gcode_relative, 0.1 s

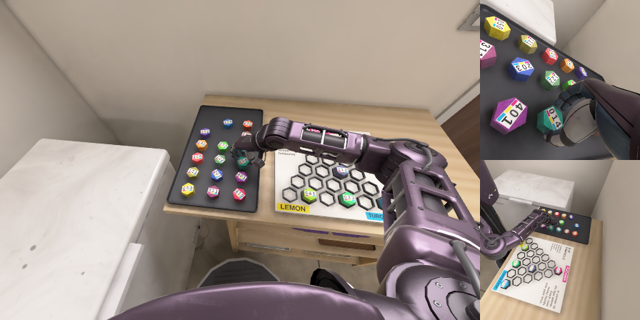R 476 -46 882, 0 0 -100, 64 77 0, 40, tips 13 13 105, 20 66 105, 5 66 105, -8 33 56, -18 33 50. Base. Camera 123 -8 1384, 57 -4 -82, -8 -100 0

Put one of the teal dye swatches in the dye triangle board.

G91 G1 X0.3 Y0.1 Z-1.1 A0.0 B0.0 C0.0 S40.6
